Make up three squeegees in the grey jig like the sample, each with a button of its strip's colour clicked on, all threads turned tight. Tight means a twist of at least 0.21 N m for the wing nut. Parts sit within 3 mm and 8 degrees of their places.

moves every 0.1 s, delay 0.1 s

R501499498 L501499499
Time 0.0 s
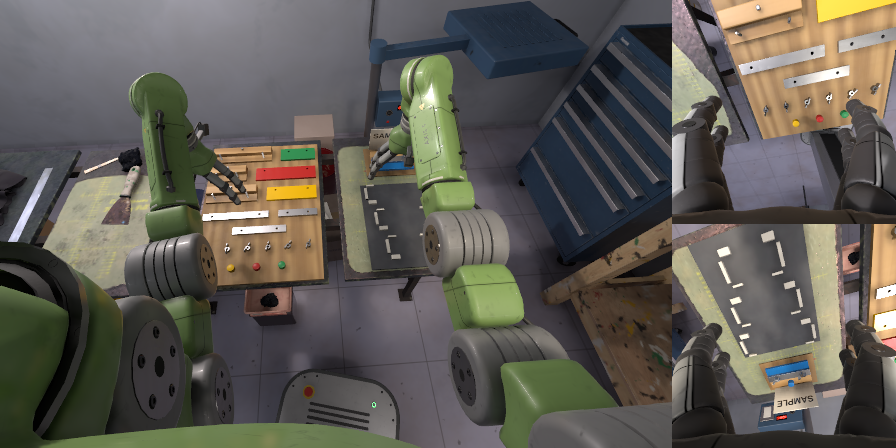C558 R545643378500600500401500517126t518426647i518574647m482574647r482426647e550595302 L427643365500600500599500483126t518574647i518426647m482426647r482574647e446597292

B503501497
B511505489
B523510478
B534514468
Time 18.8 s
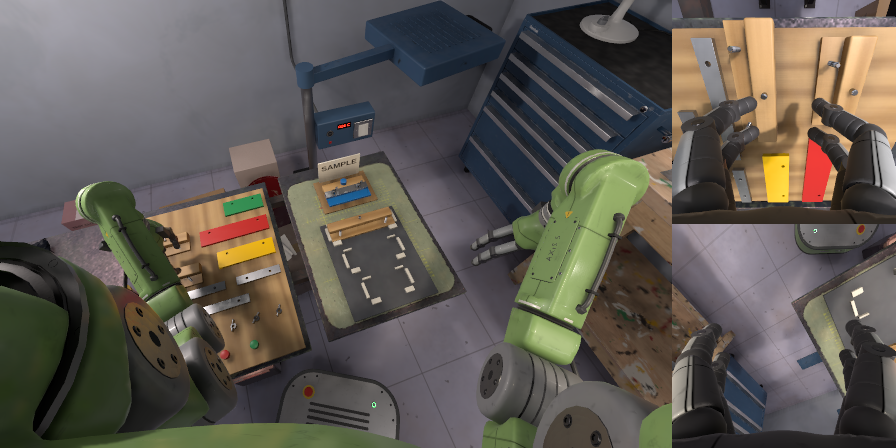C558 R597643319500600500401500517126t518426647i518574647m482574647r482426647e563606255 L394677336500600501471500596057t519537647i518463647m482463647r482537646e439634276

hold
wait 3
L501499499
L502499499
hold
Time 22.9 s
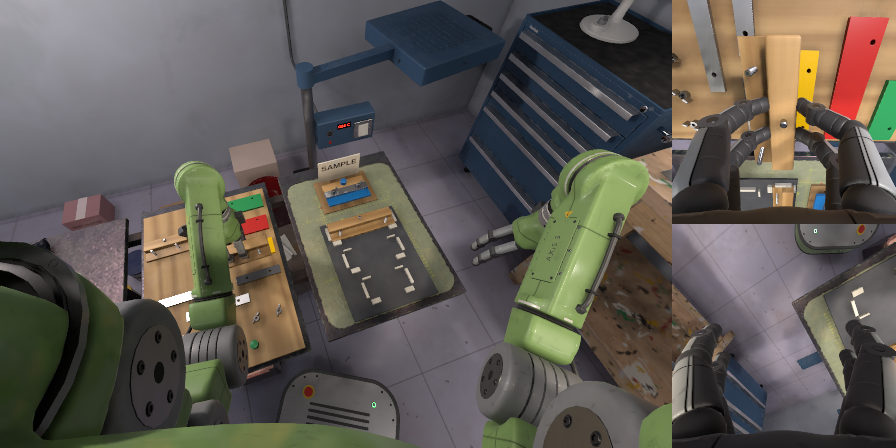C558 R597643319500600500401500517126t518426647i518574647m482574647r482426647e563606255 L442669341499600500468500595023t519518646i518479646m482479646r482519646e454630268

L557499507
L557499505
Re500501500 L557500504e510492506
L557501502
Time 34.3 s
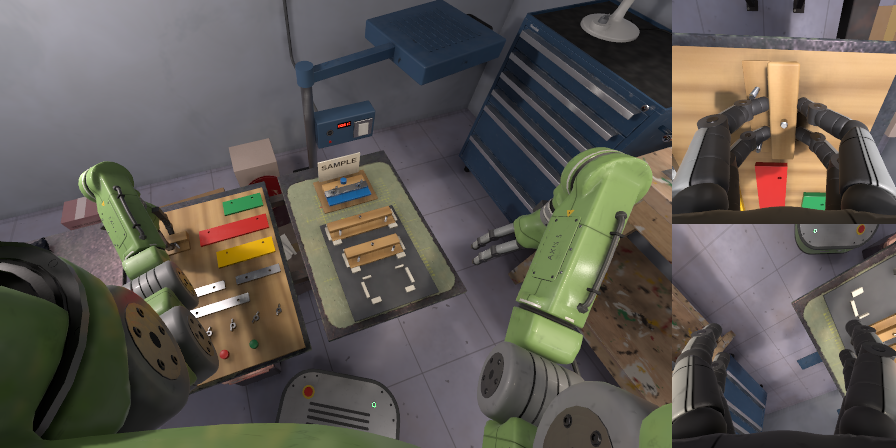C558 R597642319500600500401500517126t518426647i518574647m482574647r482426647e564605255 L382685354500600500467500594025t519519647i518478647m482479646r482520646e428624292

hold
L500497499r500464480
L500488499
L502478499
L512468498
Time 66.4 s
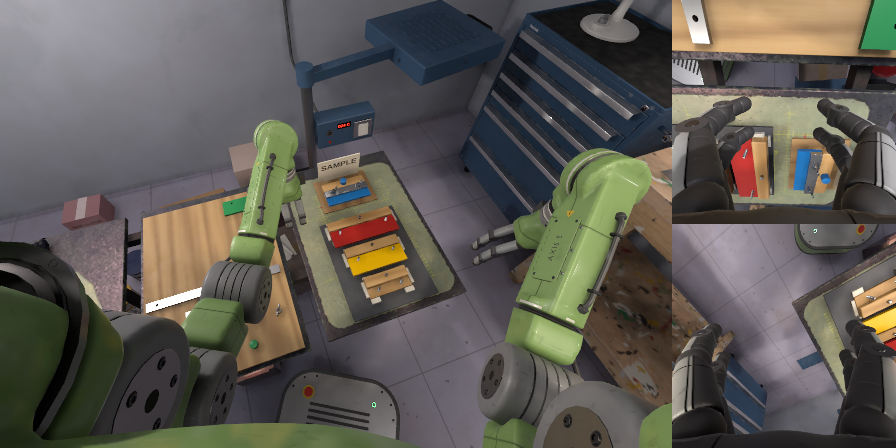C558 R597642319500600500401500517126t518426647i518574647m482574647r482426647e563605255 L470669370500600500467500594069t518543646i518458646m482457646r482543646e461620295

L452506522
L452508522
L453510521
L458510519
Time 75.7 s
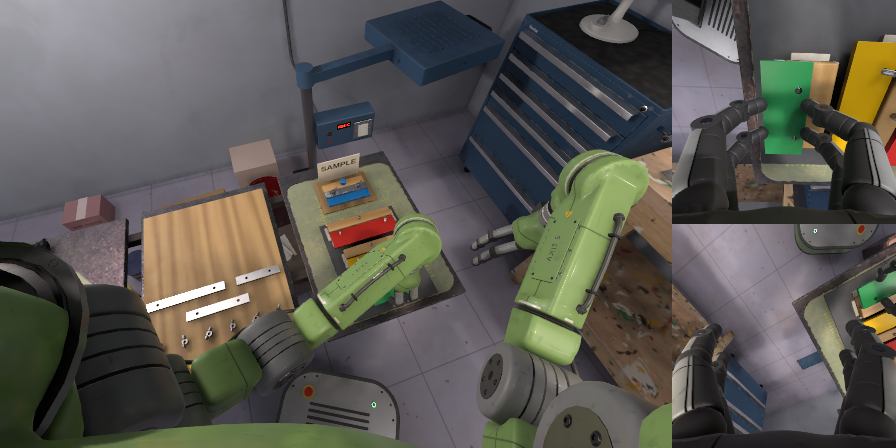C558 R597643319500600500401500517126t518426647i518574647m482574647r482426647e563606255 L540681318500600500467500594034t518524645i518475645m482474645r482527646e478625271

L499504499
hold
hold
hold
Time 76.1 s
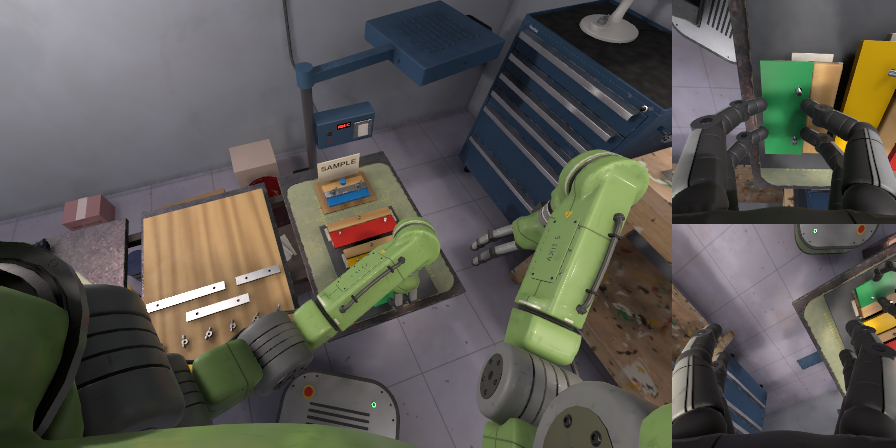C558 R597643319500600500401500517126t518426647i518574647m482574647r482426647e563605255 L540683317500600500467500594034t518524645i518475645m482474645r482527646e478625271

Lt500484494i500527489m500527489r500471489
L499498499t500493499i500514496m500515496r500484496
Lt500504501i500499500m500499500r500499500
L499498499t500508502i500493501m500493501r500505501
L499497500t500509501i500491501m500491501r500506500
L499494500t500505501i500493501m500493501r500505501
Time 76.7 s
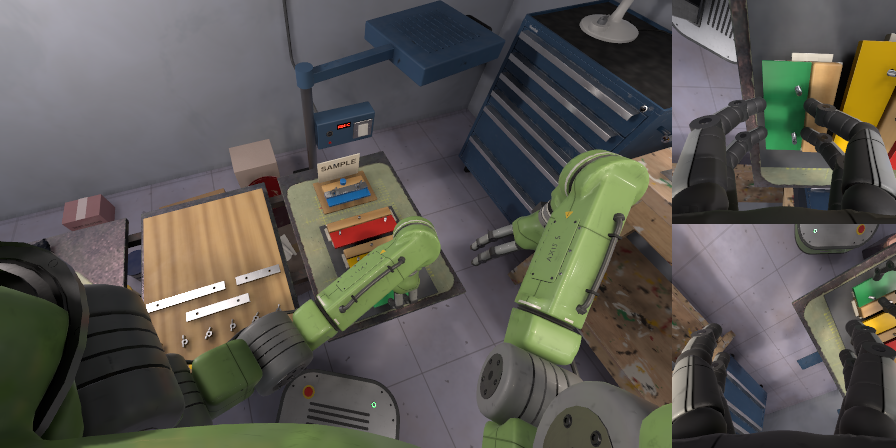C558 R597643319500600500401500517126t518426647i518574647m482574647r482426647e563605255 L540682317500600500467500594042t518530646i518471646m482471646r482529646e478625271

L499486499t500501500i500498500m500498500
L499478499e502496501
L499473499
L499475499
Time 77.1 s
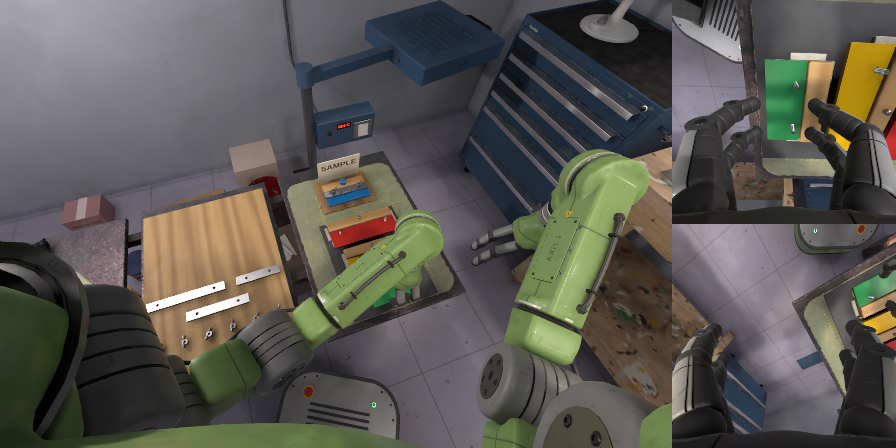C558 R597643319500600500401500517126t518426647i518574647m482574647r482426647e563605255 L540675317500600500467500594049t518533647i518468646m482467646r482533647e478624271

L499484499
hold
hold
hold
hold
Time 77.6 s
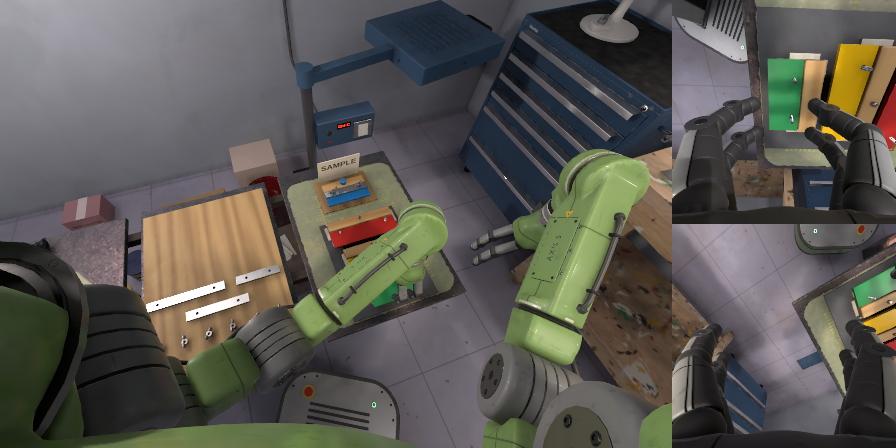C558 R597643319500600500401500517126t518426647i518574647m482574647r482426647e563605255 L540670317500600500467500594049t518533647i518468646m482467646r482533647e479621271

B500495504
B501487510
B501477517
B502468524
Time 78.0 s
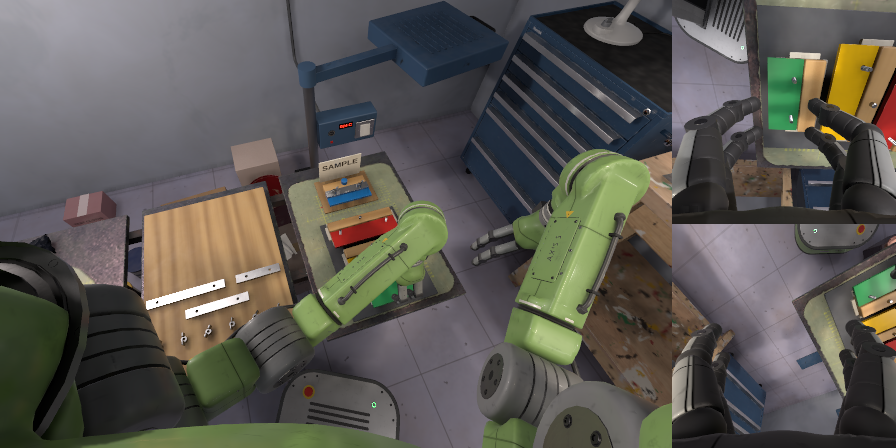C558 R597642319500600500401500517126t518426647i518574647m482574647r482426647e564605255 L540670317500600500467500594049t518533647i518468646m482467646r482533647e480621272

L504500499 B502460530
B503453536
B503447540
B504443544
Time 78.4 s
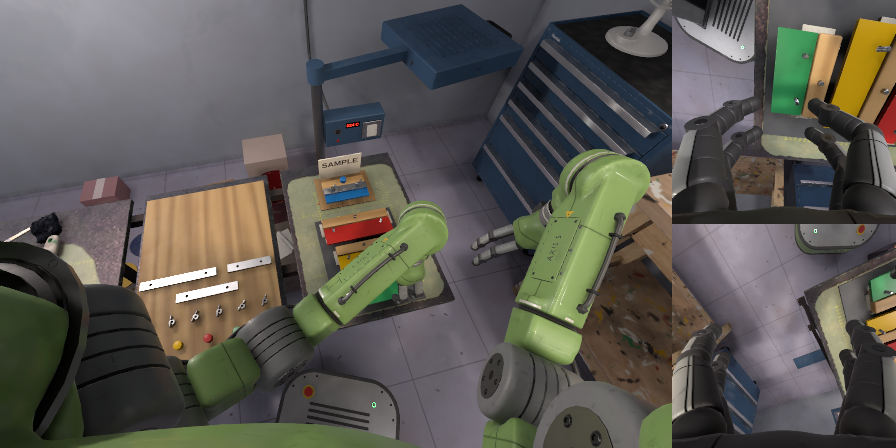C558 R597642320500600500401500517126t518426647i518574647m482574647r482426647e561605255 L540670318500600500467500594049t518533647i518468646m482467646r482533647e478621272

B504441546
B505439547
B505439547
B505440546
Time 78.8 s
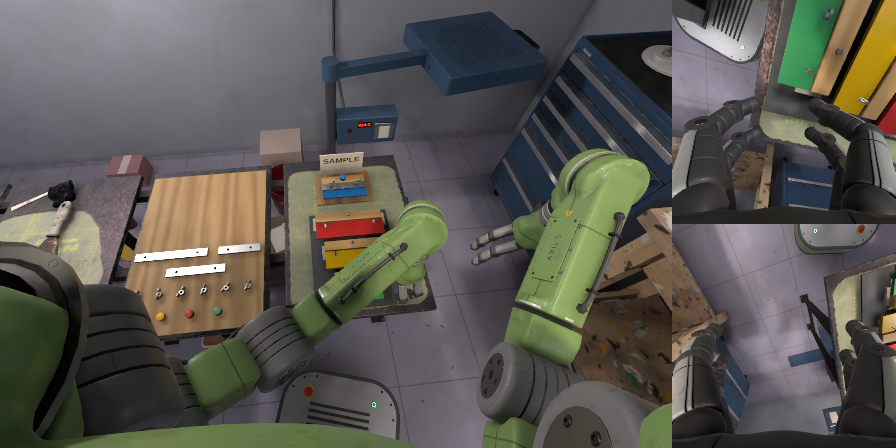C558 R597643320500600500401500517126t518426647i518574647m482574647r482426647e560605255 L540670318500600500467500594049t518533647i518468646m482467646r482533647e477621273

B504443543
B503449539
B503455535
B502462530
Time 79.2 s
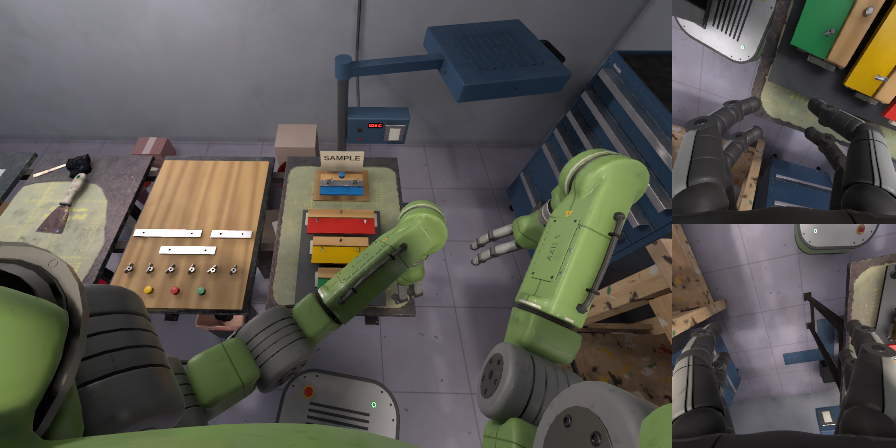C558 R596643320500600500401500517126t518426647i518574647m482574647r482426647e559605255 L539670318500600500467500594049t518533647i518468646m482467646r482533647e476621272

B502470523
B501480516
B501489508
hold
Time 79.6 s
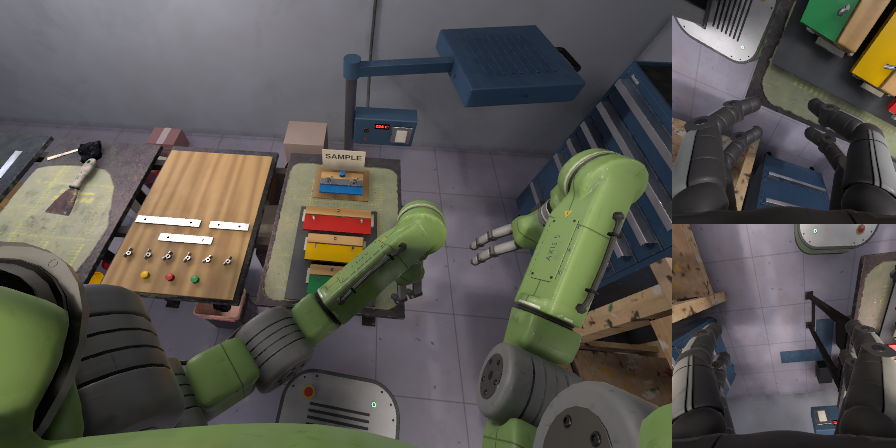C558 R596643320500600500401500517126t518426647i518574647m482574647r482426647e561605255 L539670318500600500467500594049t518533647i518468646m482467646r482533647e477621272

hold
hold
hold
hold
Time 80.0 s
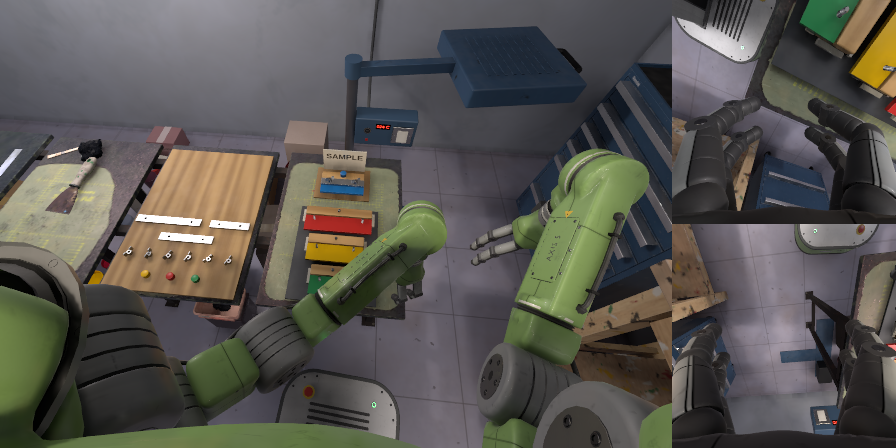C558 R597642319500600500401500517126t518426647i518574647m482574647r482426647e563605255 L540670317500600500467500594049t518533647i518468646m482467646r482533647e480621271

hold
hold
hold
hold
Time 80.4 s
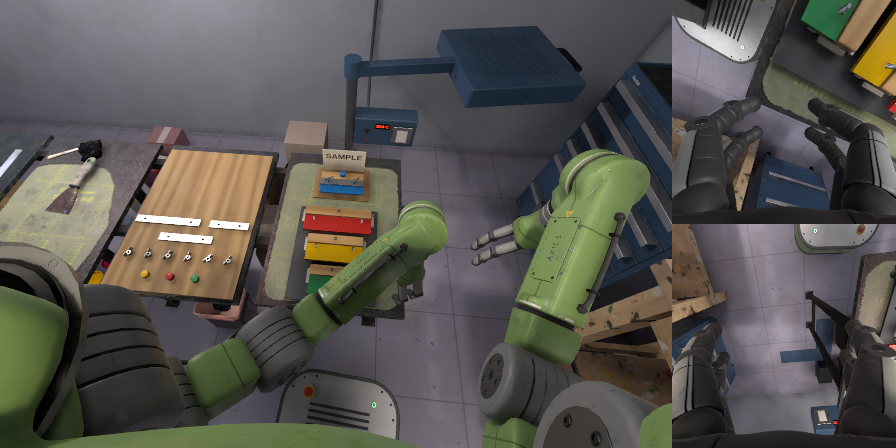C558 R597643319500600500401500517126t518426647i518574647m482574647r482426647e562605255 L540670317500600500467500594049t518533647i518468646m482467646r482533647e479621271

L488499503500495500500t500497500i500502500m500502500r500497499
L477499507500489500500i500505500m500505500r500494499
L464499511500483500500t500489498i500515497m500516497r500484496
L454499515500478500500t500498500i500501500m500502500r500498500
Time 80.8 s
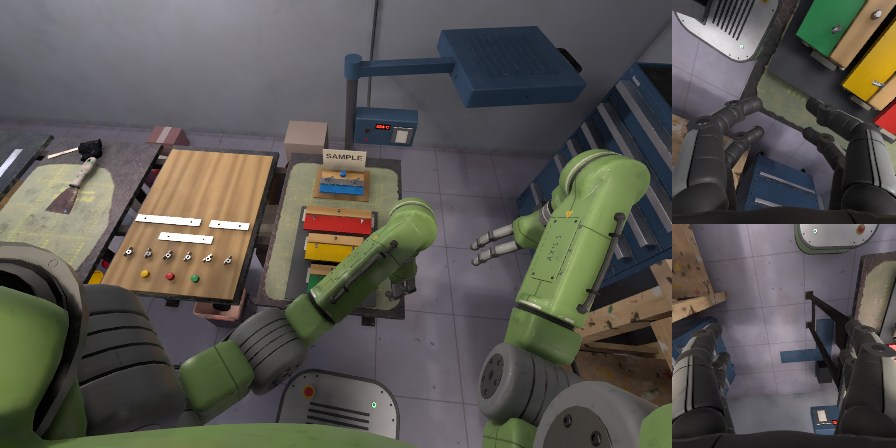C558 R597643319500600500401500517126t518426647i518574647m482574647r482426647e563605255 L534670320500600500458500591043t518530647i518471646m482471646r482529646e477621271

L448499517500474500500t500502500i500497501m500497501r500504501
L446499517500472500500
L446499517500471500500
L446499517500471501500
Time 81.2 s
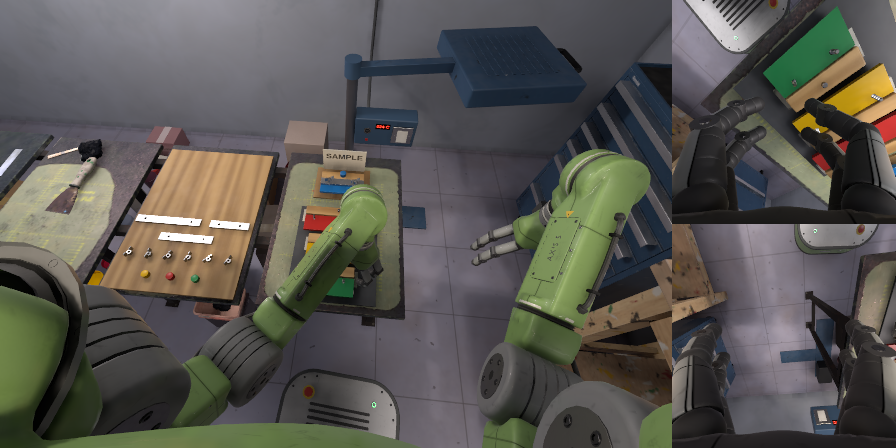C558 R597643319500600500401500517126t518426647i518574647m482574647r482426647e563605255 L513670327501600500427501569042t518529646i518471646m482471647r482529646e467622267

L446499518500474501500
L447498518500478501500
L447499518500480501500
L446499518501478501500e493502502
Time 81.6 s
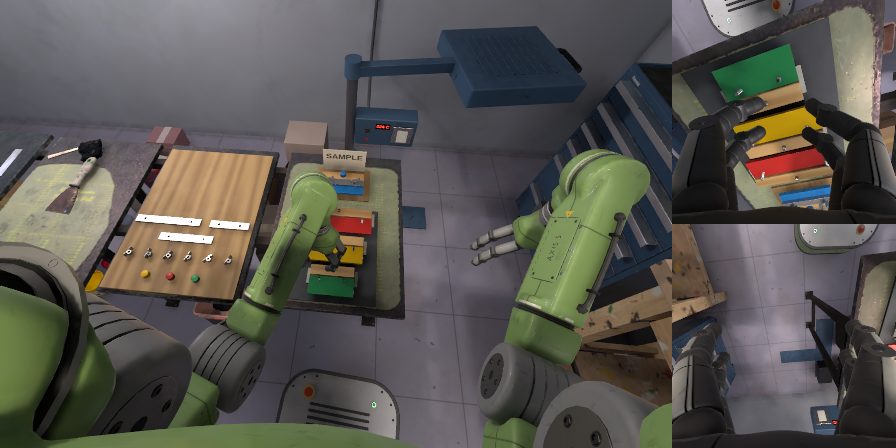C558 R597643319500600500401500517126t518426647i518574647m482574647r482426647e563605255 L491669335501600499408501539043t518529646i518471647m482471647r482529646e461621265

L446499518501477501500e494502505
L446499518500475501500e494500508
L446499518500475501500e494498512
L446500517500475501500e493498514
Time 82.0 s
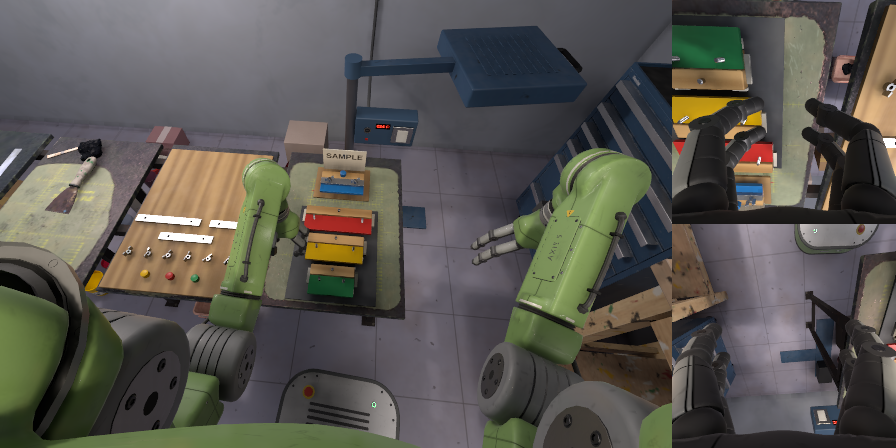C558 R597642319500600500401500517126t518426647i518574647m482574647r482426647e563605255 L469669342501600499400501505043t518529646i518471647m482471647r482529646e458621267

L446500518500475501500e491498517
L446500518501475501500e490497519
L447500518501475501500e488497521
L447500518500475501500e485496523
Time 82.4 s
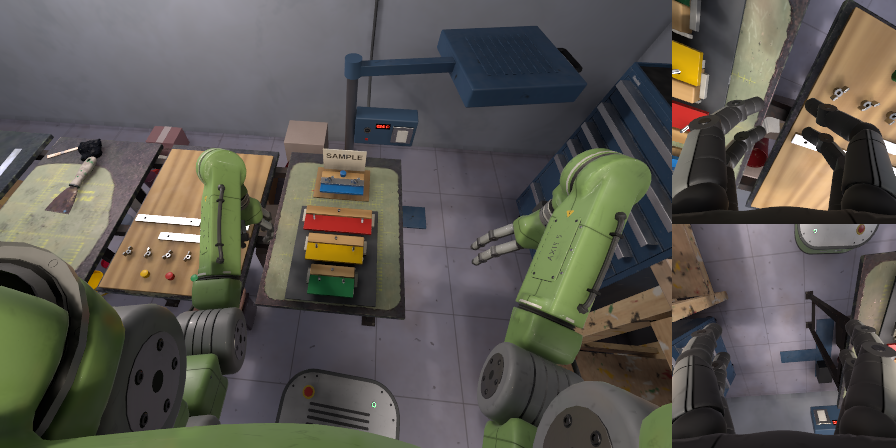C558 R597642319500600500401500517126t518426647i518574647m482574647r482426647e563605255 L446669350501600500405501469043t518529646i518471647m482471647r482529646e455619273

L446502519500476501500e483496526
L446502519501477501500e481495526
Re500500501 L446504518501479501500e479495526
L447505518501480501500e477493527
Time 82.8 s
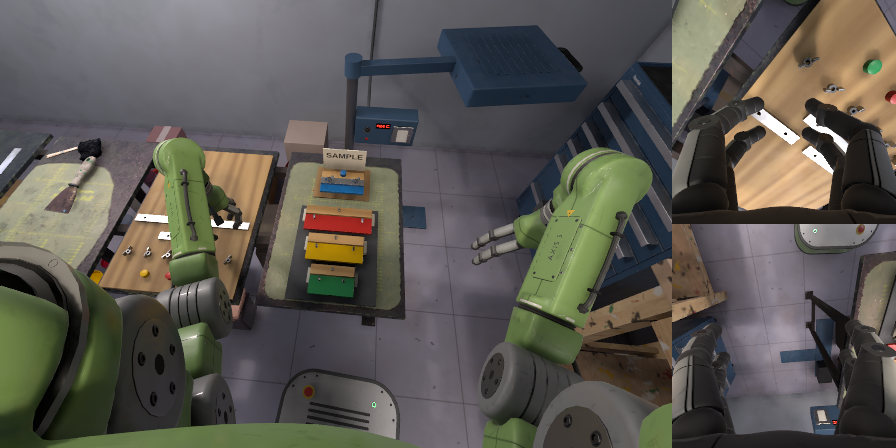C558 R597642319500600500401500517126t518426647i518574647m482574647r482426647e563605255 L424670357501600500421501439043t518529646i518471647m482471647r482529646e448617283

Re500499501 L447506519501477501500e475492528
L448506519500473501500
L448506518500471501500
L448507518501471501500
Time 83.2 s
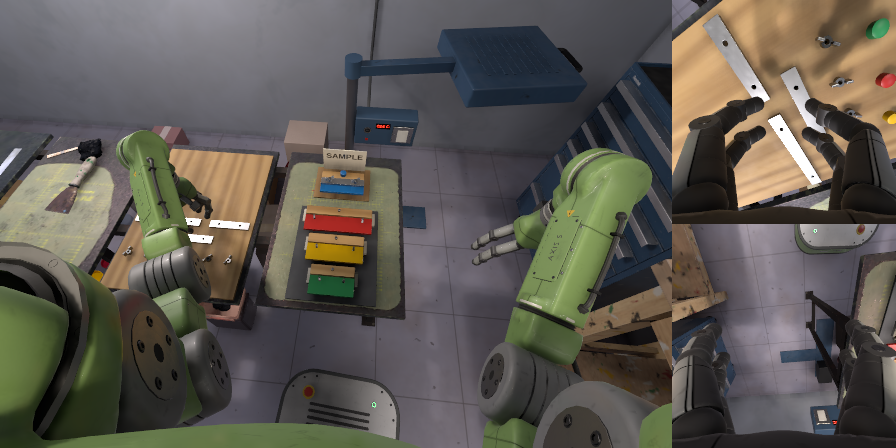C558 R597642319500600500401500517126t518426647i518574647m482574647r482426647e563605255 L402673365501600499447500415043t518529646i518471647m482471647r482529646e437613295

L451507517501474502500
L457506515501478502500
L466504512501483501500
L475503510501487501500
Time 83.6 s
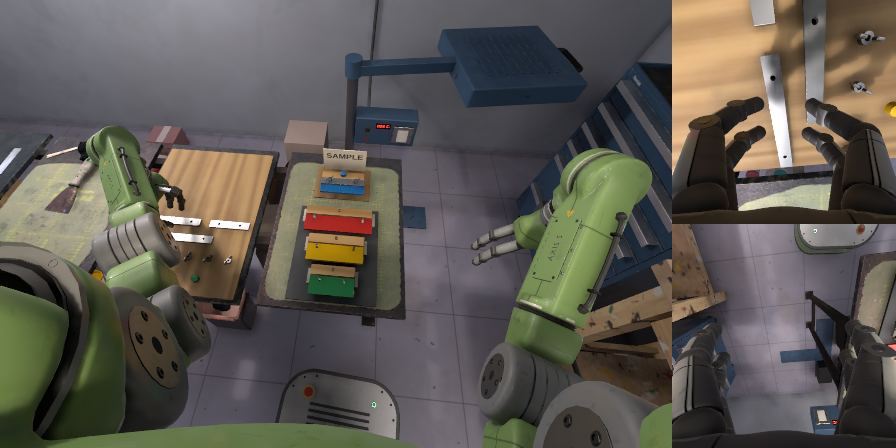C558 R597642319500600500401500517126t518426647i518574647m482574647r482426647e564605255 L383677371501600499480499402043t518529646i518471647m482471647r482529646e425606306

L484501507501492501500
L492500503501495501500
L497499501
hold
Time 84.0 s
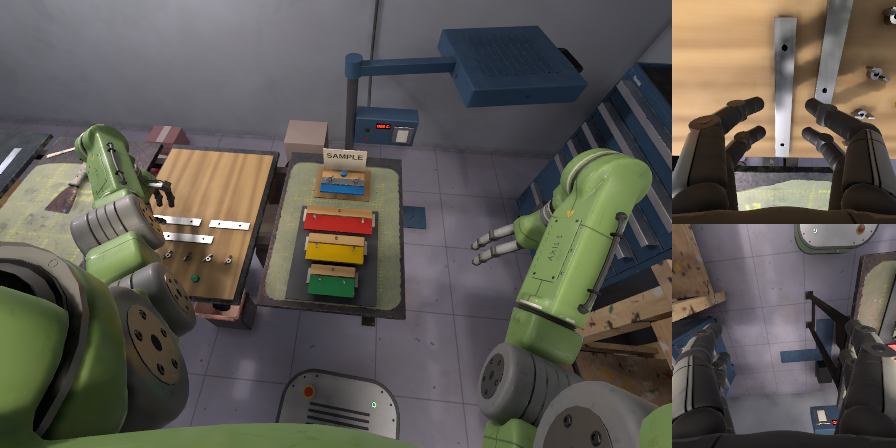C558 R597642319500600500401500517126t518426647i518574647m482574647r482426647e564605254 L376678374501600500491500400043t518529646i518471647m482471647r482529646e419600311

hold
hold
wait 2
L503498499
hold
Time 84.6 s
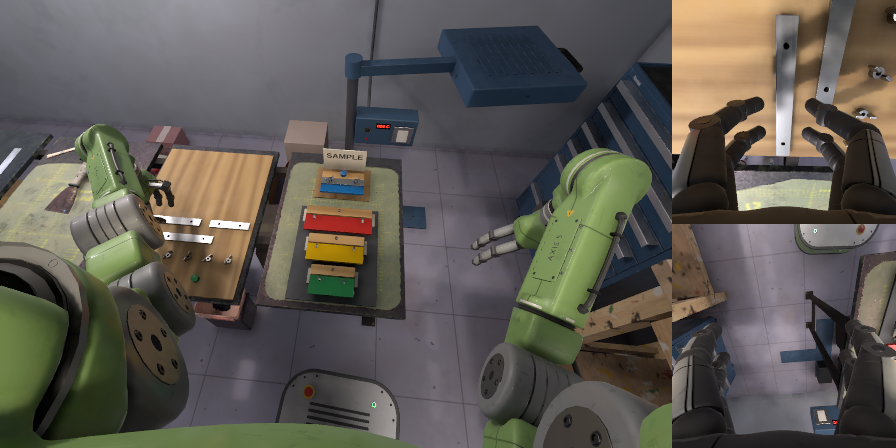C558 R597642319500600500401500517126t518426647i518574647m482574647r482426647e564605255 L376678374500600500491500400043t518529646i518471647m482471647r482529646e418600311

hold
L501498499
hold
L501500499t500499500i500502500m500503500r500498500
L501506498t500496500i500505500m500505500r500495500
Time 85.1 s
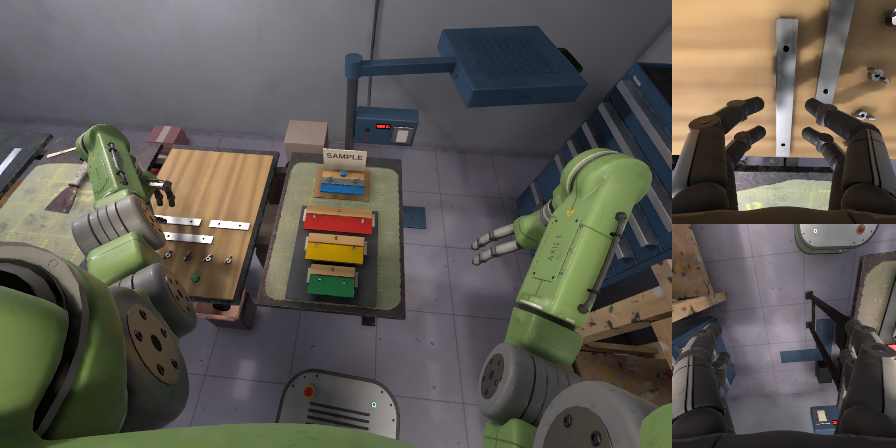C558 R597642319500600500401500517126t518426647i518574647m482574647r482426647e563605255 L377678374500600500491500400043t518529646i518471647m482471647r482529646e419601311

L501513498m500505500
L501516498t500496500i500505500m500505500r500495500
L501515499t500496500i500505500m500505500r500496500
L501513498t500496500i500505500m500505500r500496500
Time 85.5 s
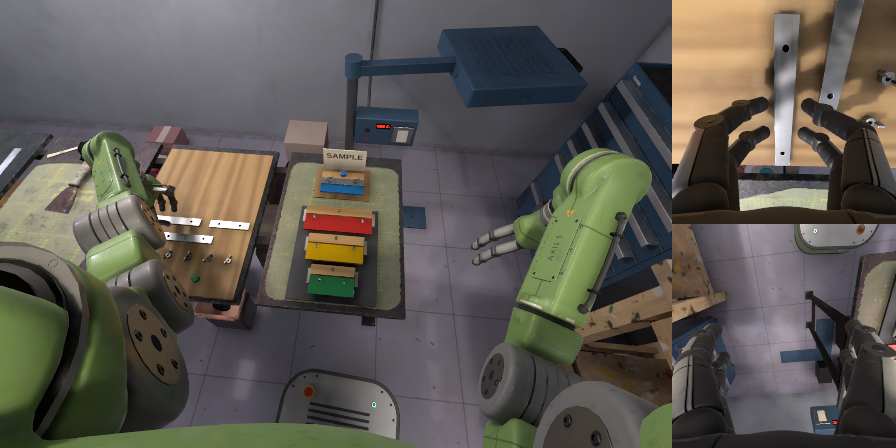C558 R597642319500600500401500517126t518426647i518574647m482574647r482426647e563605255 L377683374500600500491500400032t518525646i518477647m482477647r482524646e418601311

L501510498t500496500i500505500m500505500r500496500
L500505499t500496500i500505500m500505500r500496500
Lt500496500i500505500m500505500r500496500
L501500498t500499500i500505500m500501500r500501500
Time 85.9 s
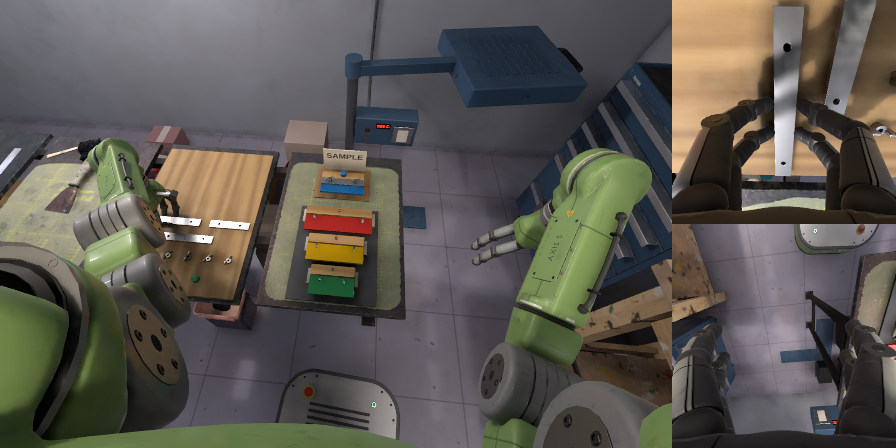C558 R597642319500600500401500517126t518426647i518574647m482574647r482426647e563605255 L377687374500600500491500400022t518520646i518482647m482482647r482520647e418602312

Lt500492497i500512495m500513495r500487496
Lt500482492i500526486m500528486r500473487
Lt500473486i500537477m500538477r500461478
Li500535479
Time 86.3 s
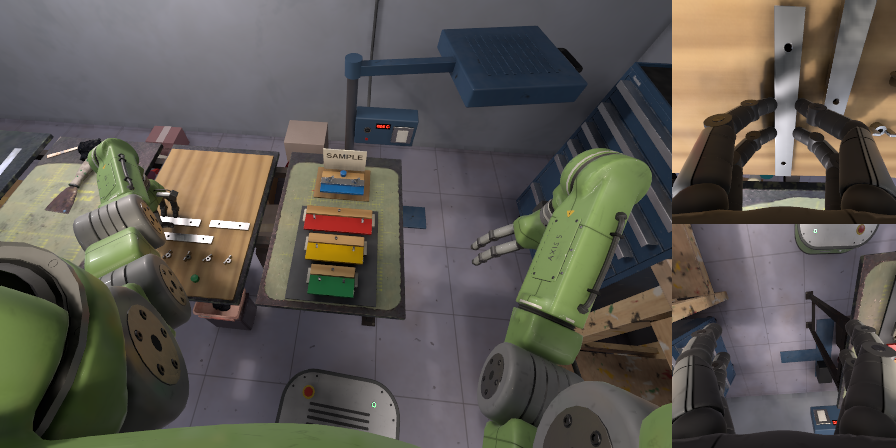C558 R597642319500600500401500517126t518426647i518574647m482574647r482426647e563605255 L376687374500600500491500400012t518516645i518488644m482487645r482517645e418602312

Lt500481490i500530482m500531481r500467481
Lt500480490i500531482m500532481r500466481
Li500532481m500532480r500465480
L502502498
hold
L501500498
L501498498
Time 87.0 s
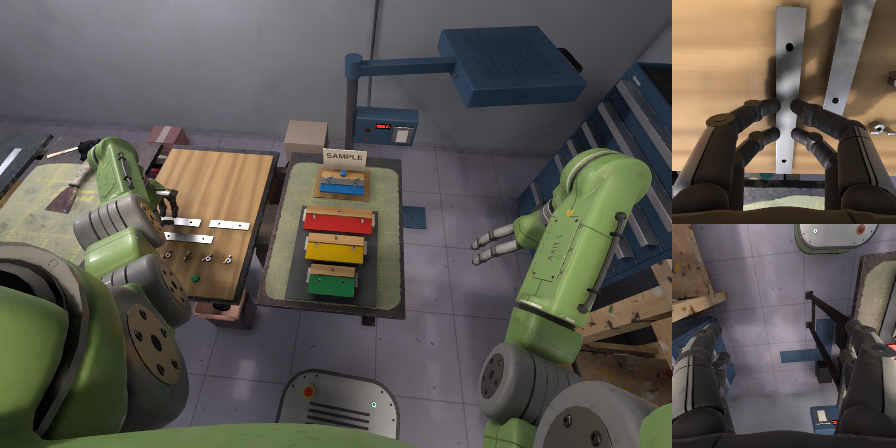C558 R597642319500600500401500517126t518426647i518574647m482574647r482426647e563605255 L377686374500600500491500400009t518514644i518489644m482489645r482516645e418602312

L501488498
L502477499
L510465499
L522461497
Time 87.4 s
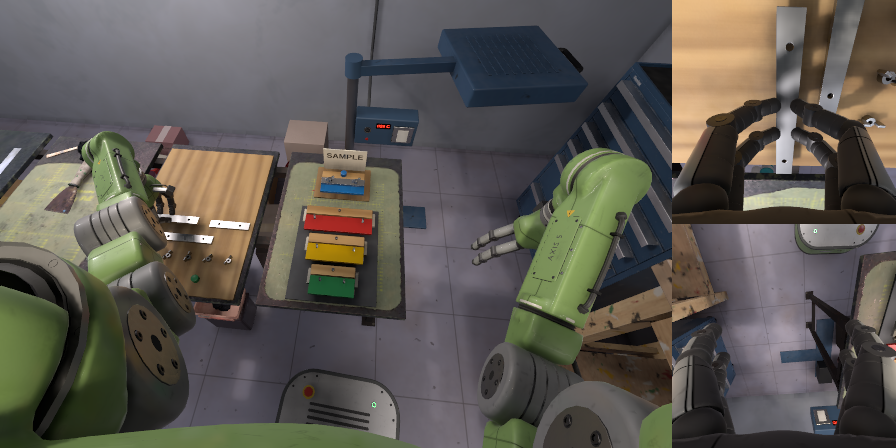C558 R597642319500600500401500517126t518426647i518574647m482574647r482426647e564605254 L377681374500600500491500400009t518514644i518489644m482489645r482516645e419602310

L538470496e524508488
L550483496
L557493496
L558495497
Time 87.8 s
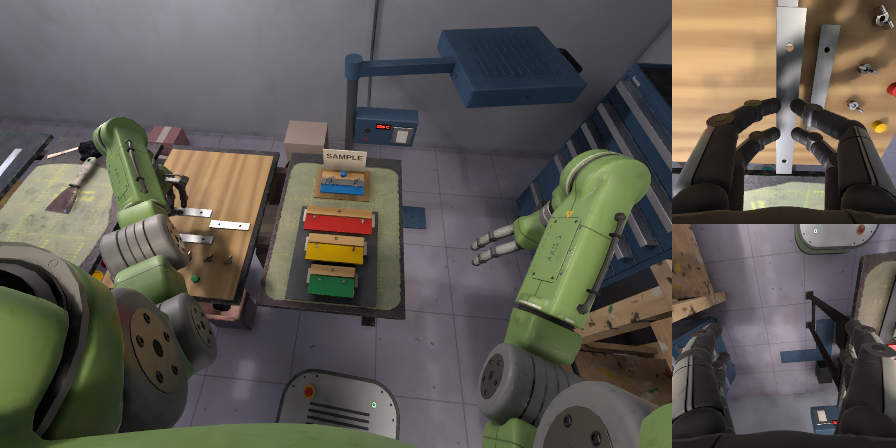C558 R597642319500600500401500517126t518426647i518574647m482574647r482426647e563605255 L393671373500600501491501400009t518514644i518489644m482489645r482516645e428605305

L558496496
L558496496
L558496496
L559497496
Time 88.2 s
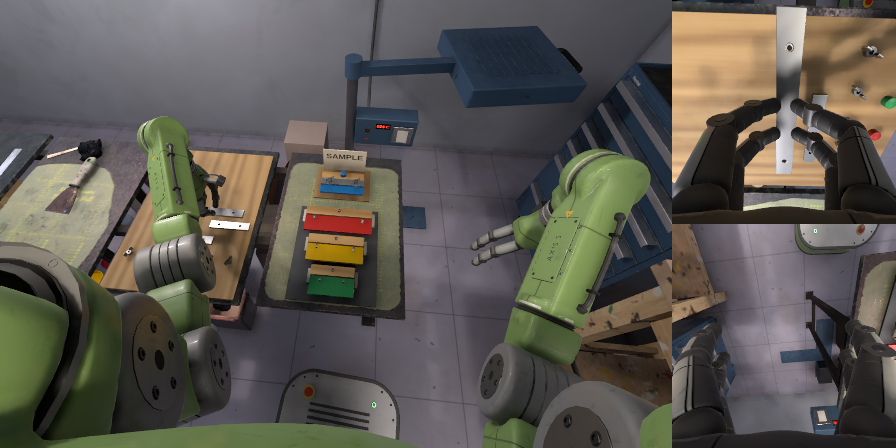C558 R597642319500600500401500517126t518426647i518574647m482574647r482426647e563605255 L417669371500600501491501400009t518514644i518489644m482489645r482516645e440609298

L559498496
L558499496
L558499496e520503494
L557500496e520503496
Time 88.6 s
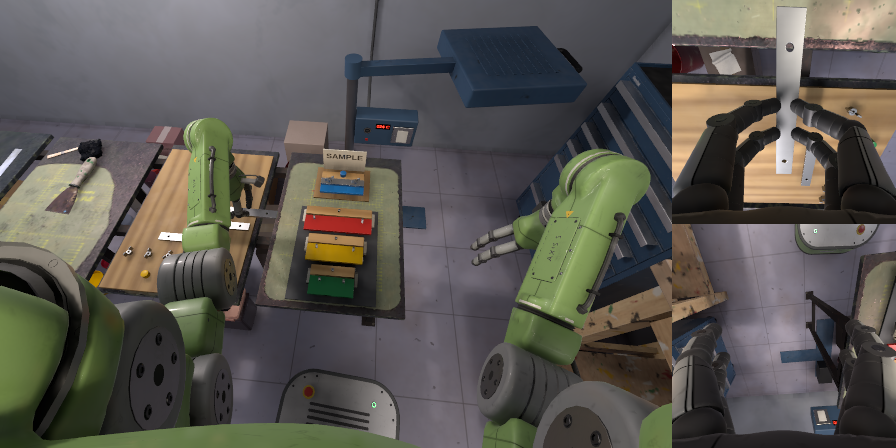C558 R597642319500600500401500517126t518426647i518574647m482574647r482426647e563605255 L440669370500600500491500400009t518514644i518489644m482489645r482516645e450609294

L557501496e519502497
L557501496
L557503495
L557504496
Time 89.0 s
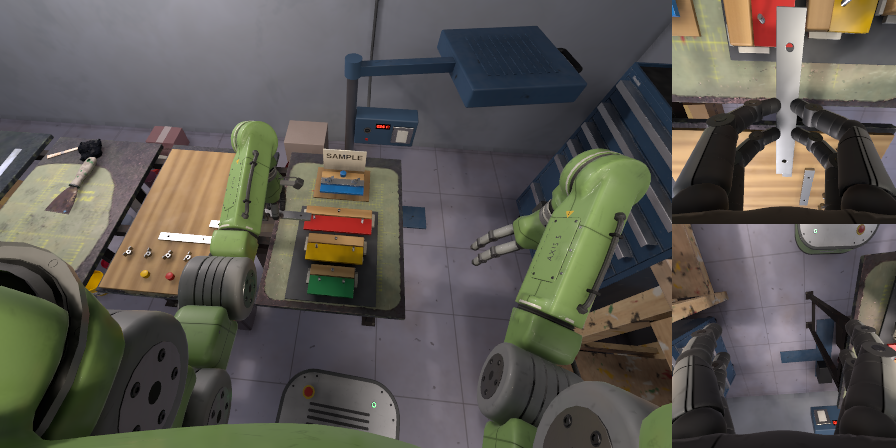C558 R597642319500600500401500517126t518426647i518574647m482574647r482426647e563605255 L464669369500600500491500400009t518514644i518489644m482489645r482516645e458610292

L556505496
L556505496
L552506496
L547505497
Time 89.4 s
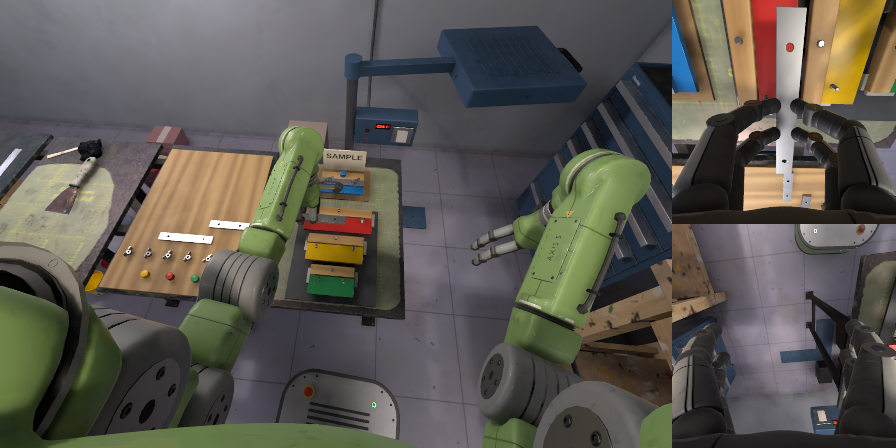C558 R597642319500600500401500517126t518426647i518574647m482574647r482426647e563605255 L488672367500600500491500400009t518514644i518489644m482489645r482516645e466609292

L537504497
L529502497
L518501498
L510501498
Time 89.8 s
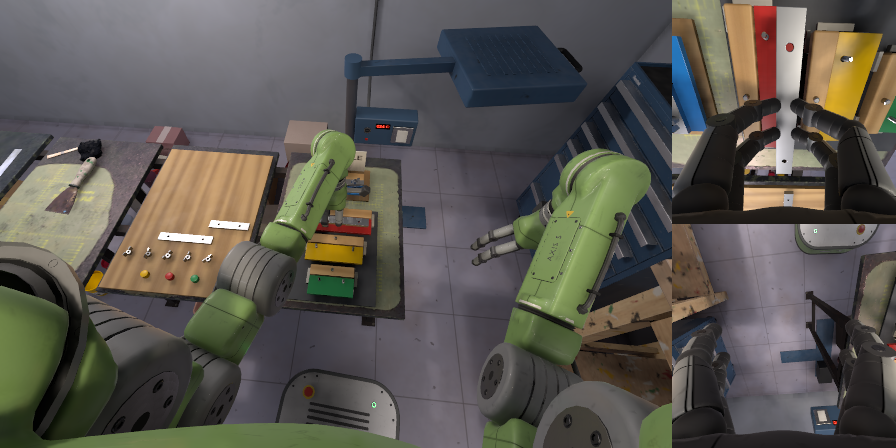C558 R597642319500600500401500517126t518426647i518574647m482574647r482426647e563605255 L503674366500600500491500400009t518514644i518489644m482489645r482516645e473608295

L504500499
hold
hold
hold
hold
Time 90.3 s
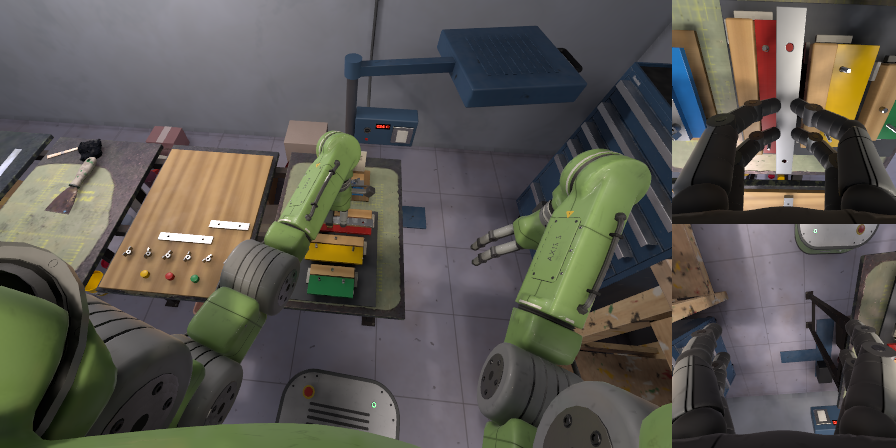C558 R597642319500600500401500517126t518426647i518574647m482574647r482426647e563605255 L504674366500600500491500400009t518514644i518489644m482489645r482516645e474608295

hold
L498499499
hold
L498499499
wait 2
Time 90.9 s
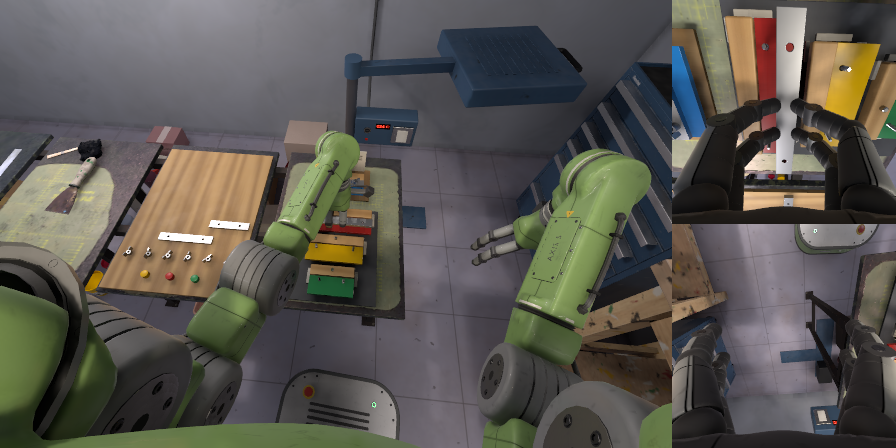C558 R597642319500600500401500517126t518426647i518574647m482574647r482426647e563605255 L504674366500600500491500400009t518514644i518489644m482489645r482516645e474608295

L500500505
L501502511
L501503513
L501503511
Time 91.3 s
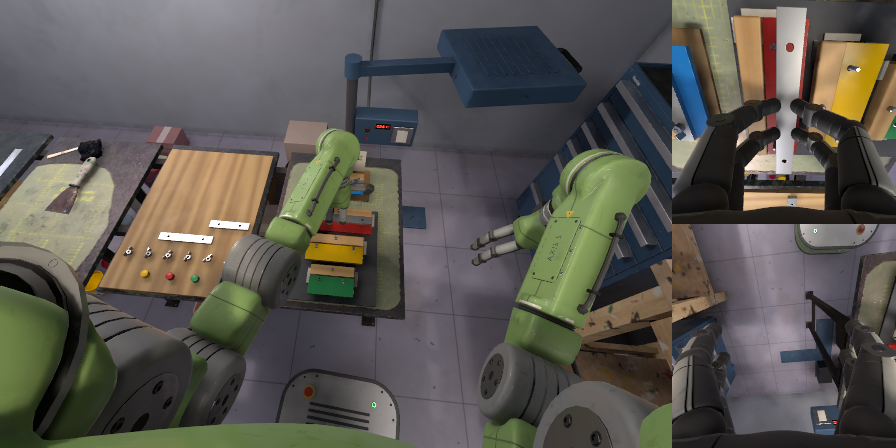C558 R597642319500600500401500517126t518426647i518574647m482574647r482426647e563605255 L504675370500600500491500400009t518514644i518489644m482489645r482516645e474608297

L501503507500500500500
L500503504
L499504501
L500504500
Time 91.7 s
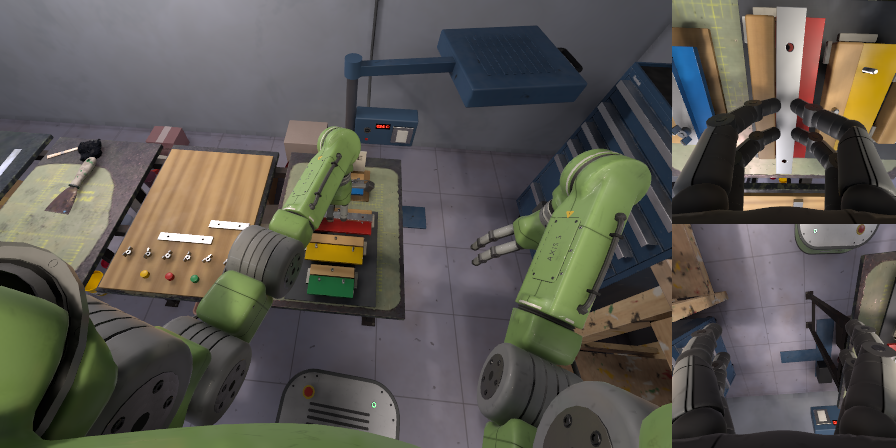C558 R597642319500600500401500517126t518426647i518574647m482574647r482426647e563605254 L505677372500600500491500400009t518514644i518489644m482489645r482516645e476607301

L500505499
L500505500
L499503499
L499501499
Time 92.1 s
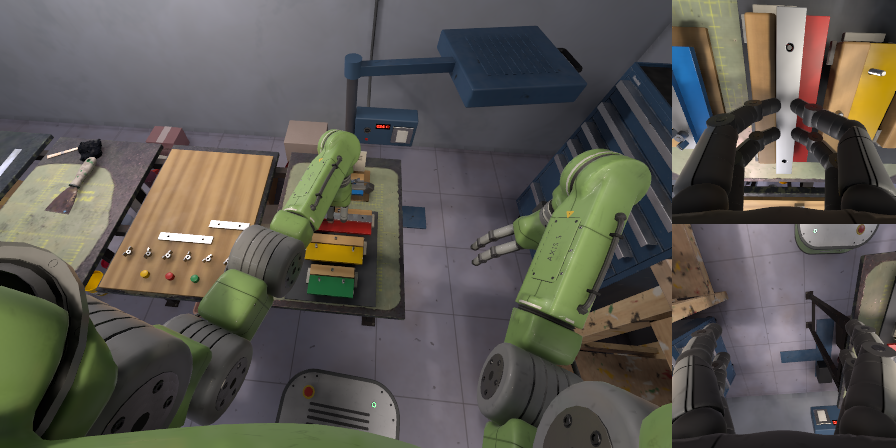C558 R597642319500600500401500517126t518426647i518574647m482574647r482426647e563605255 L505679373500600500491500400009t518514644i518489644m482489645r482516645e476608302

hold
hold
L499502499
L499504499
L500506499
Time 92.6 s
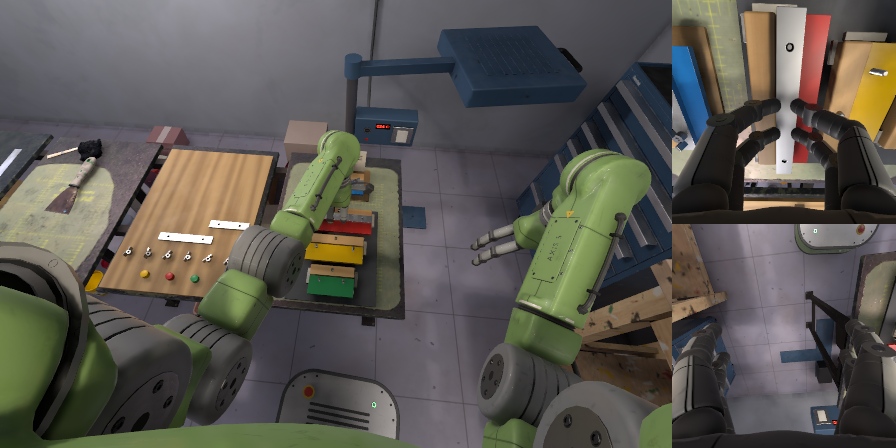C558 R597642319500600500401500517126t518426647i518574647m482574647r482426647e563605255 L505680373500600500491500400009t518514644i518489644m482489645r482516645e476608302

L500505499
hold
L499500499
hold
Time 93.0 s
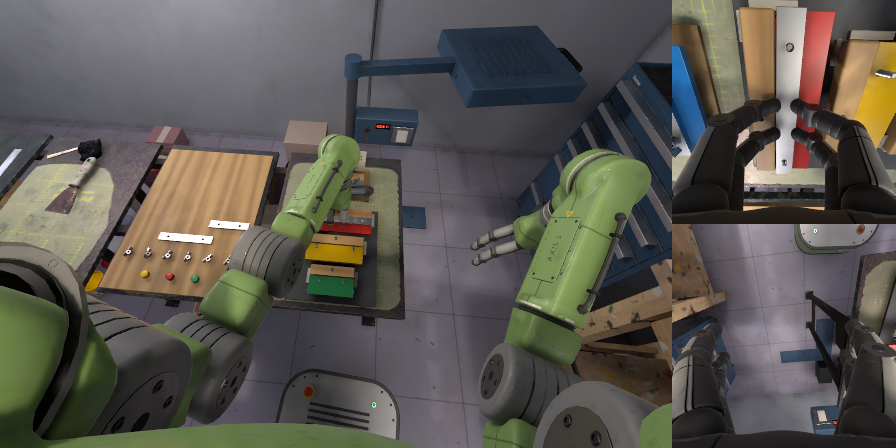C558 R597642319500600500401500517126t518426647i518574647m482574647r482426647e563605254 L505682373500600500491500400009t518514644i518489644m482489645r482516645e476609302

hold
Lt500482491i500527484m500528483r500469483
L500498499t500495497i500511494m500511494r500485493
Lt500510501i500490501m500490501r500505500
L500497499t500516502i500482502m500482502r500513501
L499497499t500516503i500479503m500479503r500515502
